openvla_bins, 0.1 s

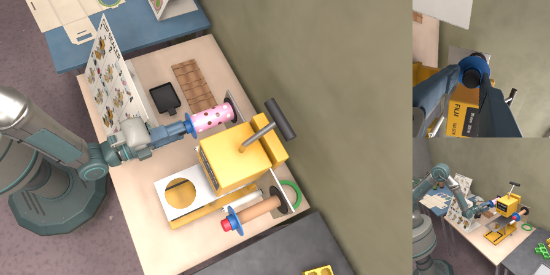R -73 -28 772, 90 -37 22, 11 -30 -95, 44. Base. Camera 1763, 7 -37 -93

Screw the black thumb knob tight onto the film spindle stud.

127 126 130 88 144 119 124 128 128 128
